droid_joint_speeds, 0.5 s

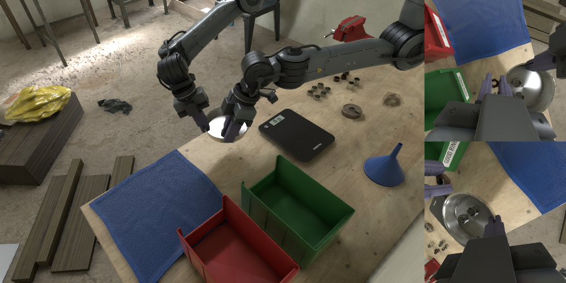R joints 18 -12 12 58 -60 -87 -4, 443 -65 1018, -20 32 -93, 81 -48 -34, 3. L joints 0 5 -29 95 -7 -72 8, 443 45 1063, 32 -14 -94, -47 -88 -2, 18. Torso joints 771. Camera 818 475 1636, -41 -55 -72, -77 63 -5

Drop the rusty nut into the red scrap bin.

[0.00, 0.00, 0.00, 0.00, 0.00, 0.00, 0.00, 1.00, 0.31, -0.12, 0.57, -0.41, -0.34, -0.11, -0.25, 1.00, 0.000]
